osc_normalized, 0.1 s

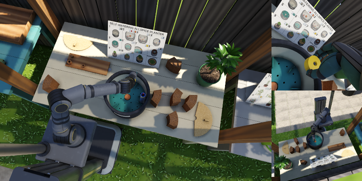R 463 -267 289, 1 0 -100, 98 -22 1, 35, tips 13 16 104, 20 64 106, 5 64 106. Base. Camera 87 -384 1395, 27 7 -96, 24 -97 0

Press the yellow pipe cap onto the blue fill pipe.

[-0.076, -0.109, 0.036, 0.000, -0.004, -0.044, 0.51, 0.000, 0.000, 0.000, 0.000, 0.000, 0.000, 0.000, 0.000, 0.000, 0.000, 0.000, 0.000]
